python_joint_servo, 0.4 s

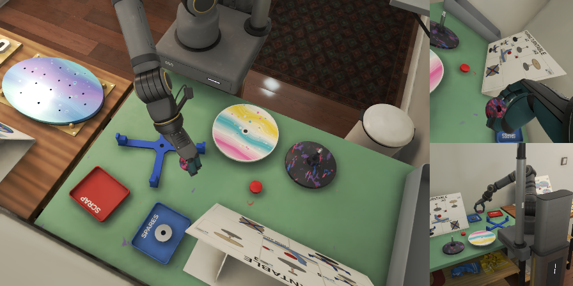R joints 41 41 66 111 -25 23 -27, 477 182 139, 0 0 -100, 54 84 0, 36, tips 13 14 104, 19 63 105, 3 63 105. Torso joints 577. Base. Camera 759 361 851, -44 -18 -88, -42 91 3
arm.servo_j([0.719, 0.715, 1.151, 1.934, -0.443, 0.408, -0.478])
arm.gripper.move(0.036)
arm.move_thumb(0.013, 0.014, 0.104)
arm.move_index(0.019, 0.063, 0.105)
arm.move_middle(0.003, 0.063, 0.105)
torso.move(0.577)
base.move(0.000, 0.000, 0.000)

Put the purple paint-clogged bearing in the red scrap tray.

arm.servo_j([0.827, 0.841, 1.083, 1.707, -0.440, 0.531, -0.587])
arm.gripper.move(0.021)
arm.move_thumb(0.015, 0.041, 0.096)
arm.move_index(0.017, 0.046, 0.101)
arm.move_middle(0.004, 0.054, 0.103)
